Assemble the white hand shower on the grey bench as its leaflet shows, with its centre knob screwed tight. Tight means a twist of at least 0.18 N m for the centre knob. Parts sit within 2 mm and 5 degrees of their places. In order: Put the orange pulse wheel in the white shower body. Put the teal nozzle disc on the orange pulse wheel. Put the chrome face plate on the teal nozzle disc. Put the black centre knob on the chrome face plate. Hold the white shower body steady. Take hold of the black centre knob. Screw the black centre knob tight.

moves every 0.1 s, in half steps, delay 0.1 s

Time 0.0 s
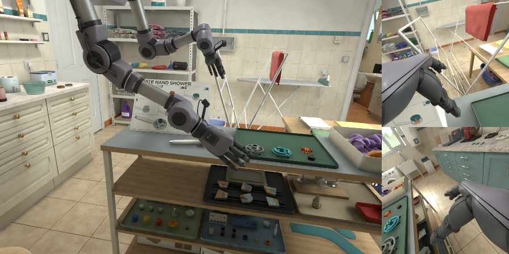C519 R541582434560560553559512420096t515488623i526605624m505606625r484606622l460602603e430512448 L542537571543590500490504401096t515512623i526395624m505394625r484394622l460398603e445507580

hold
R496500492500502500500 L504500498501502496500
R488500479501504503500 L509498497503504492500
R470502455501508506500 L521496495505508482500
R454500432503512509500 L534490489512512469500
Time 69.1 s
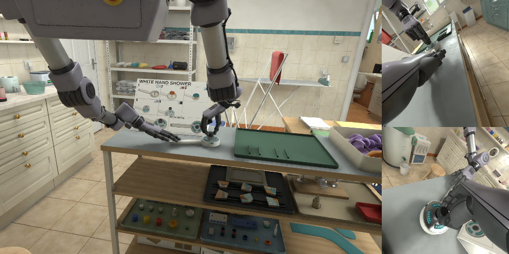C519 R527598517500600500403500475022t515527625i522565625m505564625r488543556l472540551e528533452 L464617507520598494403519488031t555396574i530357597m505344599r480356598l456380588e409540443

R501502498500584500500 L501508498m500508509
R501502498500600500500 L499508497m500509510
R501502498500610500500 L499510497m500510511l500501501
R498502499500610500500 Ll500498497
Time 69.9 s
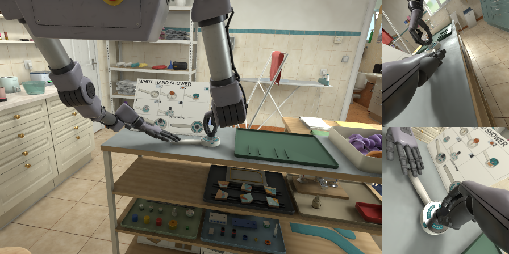C519 R527598517499600499449500586022t514527625i522564625m505564625r488543556l472540551e528545418 L465618507521598494403520488031t555396574i530357597m505344599r480356598l456380589e409540443

R500502500501608498500
R500502500501610498500 L498510496m500514514
R500502500499608497500 L498512496
R500502500499610497500
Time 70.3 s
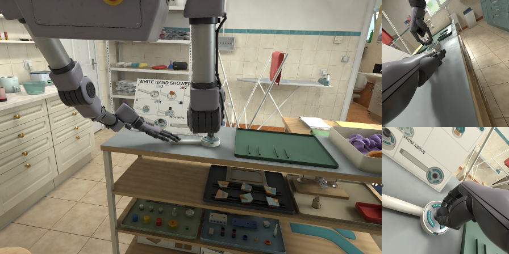C519 R527598517498600500523500597022t514527625i522564625m505564625r488543556l472540551e510549413 L465618507521598495403521488030t555396574i530357597m505344599r480356598l456380588e409540444

R500502500499608497500 Lm500514514
R500502500499608497500 Lm500514515
R499502502497610498500
R498502499497610498500 Lm500515516
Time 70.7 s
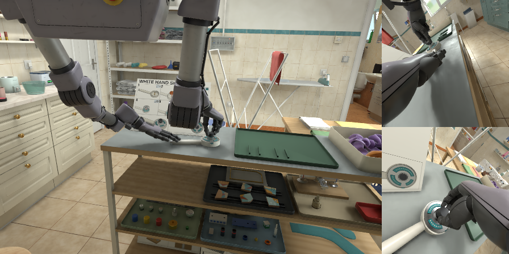C519 R527598517499600501584501555022t514527625i522564625m505564625r488543556l472540551e496547422 L465618507522597495403521488031t555396574i530357597m505344599r480356598l456380588e409540444

R498502499498608499500t504518495 Lm500516516
R498502499498610499500 Lm500517517
R498502499497610501500
R498502499497608501500 Lm500517516
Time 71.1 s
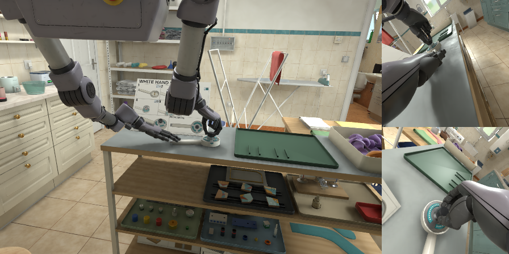C519 R527599517500600501598501480022t515527625i522564625m505564625r488543556l472540551e494541441 L465618507522597495403521488030t555396574i530357597m505345600r480356598l456380588e409540444

R498502499497608501500 Lm500518516
R498502499497600501500
R498500499497586501500 L496512495l500501501
R498502499499560502500 Lm500517516l500498497
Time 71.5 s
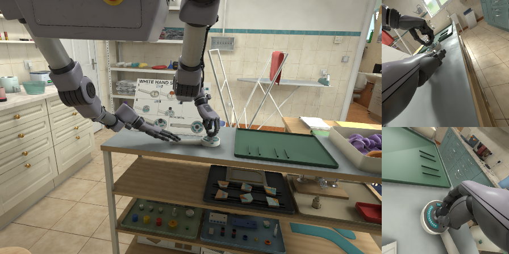C519 R527599517501600501559500419022t515527625i522564625m505564625r488543556l472540551e499531460 L465617507522597495403522488030t555396574i530357597m505346601r480356598l456380588e409540444

R498502499499532502500 Lm500517516
hold
hold
L496512495m500518517
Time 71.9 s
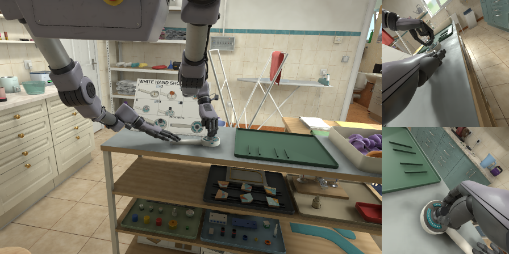C519 R527599517501600500534500406022t515527625i522564625m505564625r488543556l472540551e502526466 L465617507522597495403522488030t555396574i530357597m505346601r480356598l456380589e409540444

hold
Rt501511497i500494498m500495498
Rt500502500i500499500m500499500
R498502499499496502500t500499500i500501500m500501500 Lm500518516
R498502499499494502500 L496512495
R498502499500488500500t500499500i500501500m500501500
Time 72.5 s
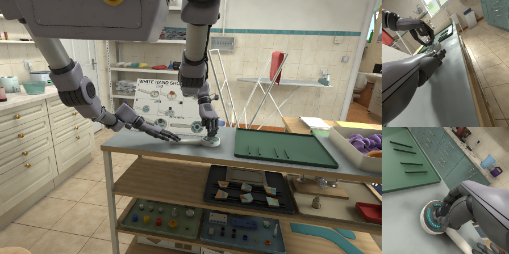C519 R527599517500600500536500407025t515525625i522566626m505565625r488543556l472540551e502526466 L465617507522597495403522488029t555396574i530357597m505346602r480356598l456380588e409540443

R498502499500470500500i500501500m500501500 Lm500518516
R498502499502446501500t500496500i500504500m500504500
R498502499501418503500t500494500i501507500m500509500r500499504l500498503 L495512494
R498502499500400500500i501507500m500509500r500499505l501497505
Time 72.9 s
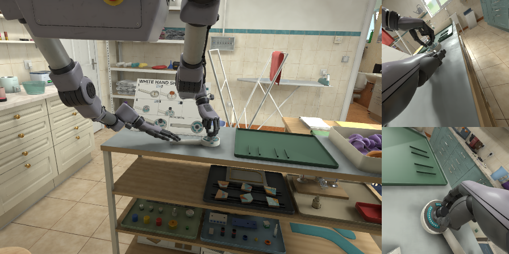C519 R527599517499600500559501420031t515523625i522569626m505569625r488543556l472540551e500529462 L465617507522597495403522488029t555396574i530357597m505347602r480356598l456380588e409540443

R498500499500388500500m500504500r500499505l501498506
R498502499501386498500r500499505l500499505
R499500497501386498500t500500499r500499505 Lm500517515
R498502496501386498500l500500502
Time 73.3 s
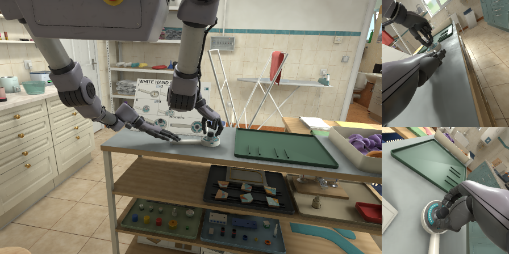C519 R527599518499600499599501485041t515519625i523575626m505575625r489541563l473537558e495540444 L465617507522597495403521488029t555396574i530357597m505347602r480356598l456380588e409540443

R499500497501390498500
R498502499503390499500 L495512497l500501501
R498500499502388501500 Ll500498497
R499500497502386501500
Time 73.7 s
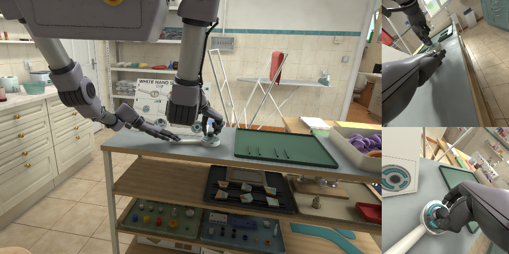C519 R527599517500600499581501559041t515519624i523575626m505575625r489540566l473537559e496547424 L465617507522597495403521488029t555396574i530357597m505347602r480356598l456381589e409540443

R501500498502388501500
R498500499502388501500
R498500499501388503500
R498500499501386503500 Lm500517514
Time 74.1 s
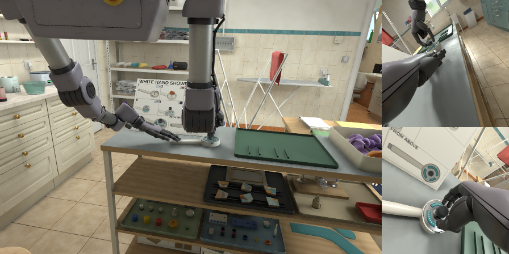C519 R527599517502600499515501599041t515519624i523575626m505575625r489540566l473537559e508549414 L465617507522597495403521488029t555396574i530357597m505347602r480356598l456380588e409540443

R500500500501386503500
R498498499501386503500 Lm500516514
R500498500499388504500
R498498499499388504500
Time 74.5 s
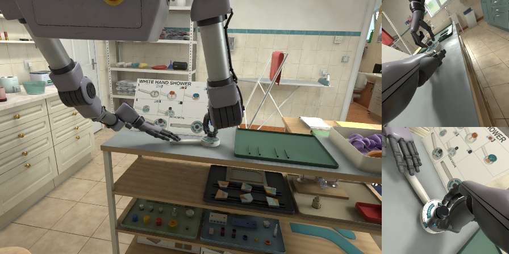C519 R527599517503600500440502580041t515519624i523575626m505575625r489540566l473537559e527546418 L465617507522597495403521488029t555396574i530357597m505347602r480356598l456380588e409540443

R500498500498388503500 Lm500516515
R500498500498386503500 Lm500518516
R500498500498386503500 Lm500517516
R497498501498388503500
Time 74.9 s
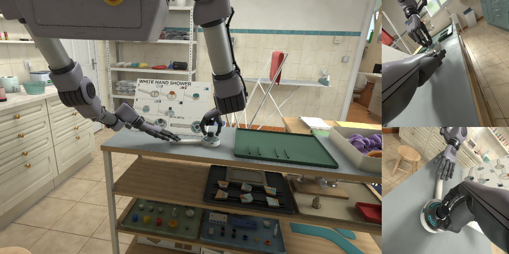C519 R528599517502600502401501514041t515519624i523575626m505575625r489540566l473537559e533539437 L465617507522597495403521488029t555396574i530357597m505347602r480356598l456380588e409540443

R497498501497388501500
R497498501497388501500 Lm500517515
R498498499496386499500
R497496498497396498500
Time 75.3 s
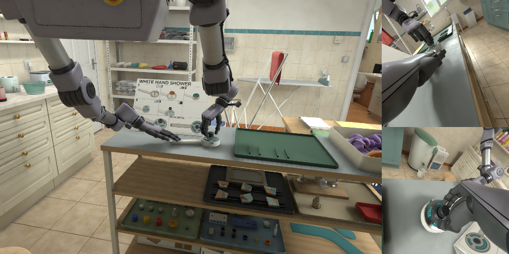C519 R528599517499600502421501439041t515519624i523575626m505575625r489540566l473537559e524529459 L465617507522597495403521488029t555396574i530357597m505347602r480356598l456380588e409540443

R496496499497412498500
R497498498497438498500 Ll500501501
R498498499498468499500 Lm500516515l500498497
hold
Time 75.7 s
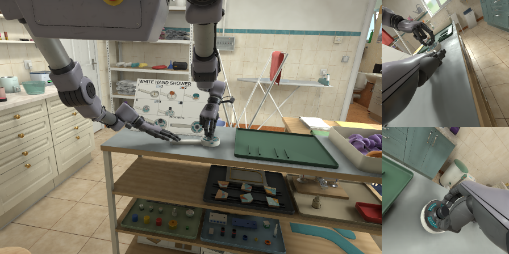C519 R527599517499600501464501407041t515519624i523575626m505575625r489540566l473537559e514521471 L465617507522597495403521488029t555396574i530357597m505347602r480356598l456381590e409540443

hold
hold
Rt500502501i500497500m500497500
Rt500505501i499493500m500493500 Lm500516515
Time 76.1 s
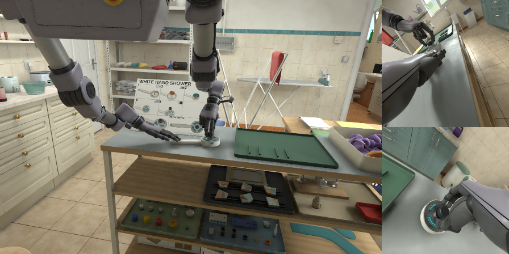C519 R527599517499600501465501406040t515519624i523575626m505574625r489540566l473537559e513520471 L465617507522597495403521488029t555396574i530357597m505347602r480356598l456380588e409540443

Rt500509500i499490500m500491500
Rt500506500i499494500m500495500 Lm500516514
Rt500505500i500495500m500495500
Rt500503499i500497499m500497499
